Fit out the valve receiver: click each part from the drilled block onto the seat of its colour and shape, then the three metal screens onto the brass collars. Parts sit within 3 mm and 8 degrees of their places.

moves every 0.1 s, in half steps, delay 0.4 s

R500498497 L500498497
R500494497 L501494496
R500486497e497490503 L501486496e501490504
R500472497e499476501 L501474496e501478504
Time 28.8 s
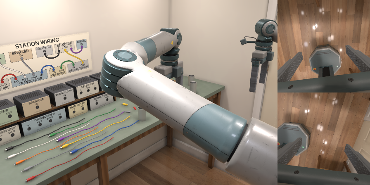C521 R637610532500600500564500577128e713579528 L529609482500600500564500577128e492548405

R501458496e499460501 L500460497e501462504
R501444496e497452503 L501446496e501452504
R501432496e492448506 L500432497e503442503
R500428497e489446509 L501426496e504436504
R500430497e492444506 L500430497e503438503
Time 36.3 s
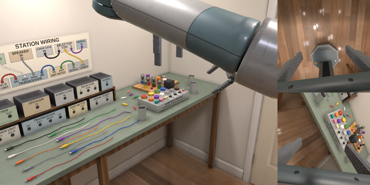C521 R600626594448572546502447585128e711560526 L529562482500600500564500577128e492501405

R579516485467540482500e480546494
R575514478469536483500e480542494
R572510473470534485500e480540494
R568508468470532485500e482534496
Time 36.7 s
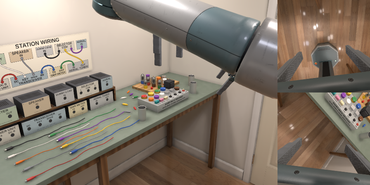C521 R614632596468586539526468591128e708568525 L529562482500600500564500577128e492501405

R562506466472530486500e482534496
R556504463473526487500e482532496
R551502463474522489500e482530496
R548500463476520490500e484526496
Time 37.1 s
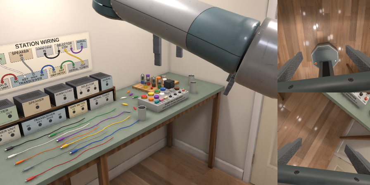C521 R625634593483594529542480589128e707574524 L529562482500600500564500577128e492501405

R542500463479518490500e484524499
R537498466480516492500e484522499
R531498469483514492500e486518500
R527496473484512493500e486514500
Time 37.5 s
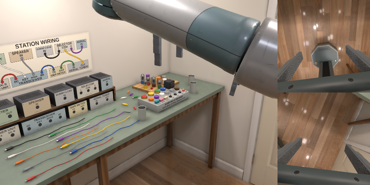C521 R634635588492598516553490584128e705578522 L529562482500600500564500577128e492501405

R524496476487510493500e489512500
R520496480490508496500e490508501
R513496484e492508500
R508498489496502499500
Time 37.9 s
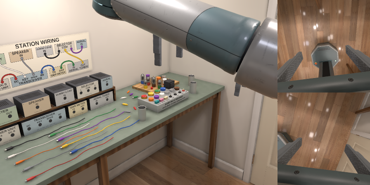C521 R640635583497600506560497580128e704581522 L529562482500600500564500577128e492501405

hold
hold
hold
hold
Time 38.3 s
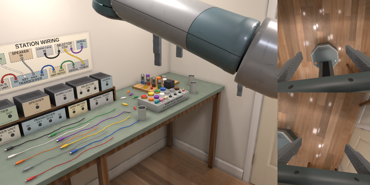C521 R642635581499600501563500578128e703582521 L529562482500600500564500577128e492501405

hold
R500496494
R501494493
hold
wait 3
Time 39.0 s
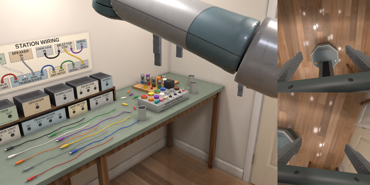C521 R643635580500600500563500578128e703582521 L529562482500600500564500577128e492501405

B501499500
B504496501
B508492502
B513488502
B518483503
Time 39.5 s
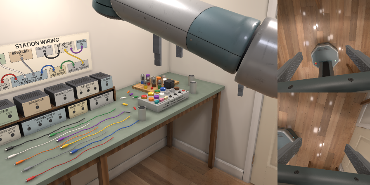C521 R643635580500600500563500578128e704582521 L529562482500600500564500577128e492501405

B523479504
B526475504
B530472504
B534468506
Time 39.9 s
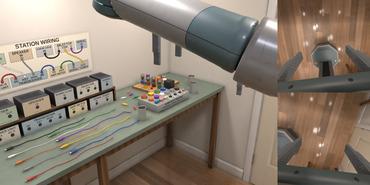C521 R641635585500600500563500578128e702582529 L528562486500600500563500577128e491501412

B538465507
B540462507
B543459507
R500498497 B546456508
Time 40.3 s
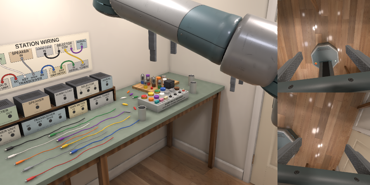C521 R636635602500600500561500579128e697582547 L525562502500600500562500578128e489501427

B549454508
B551453508
B552452509
B553450509
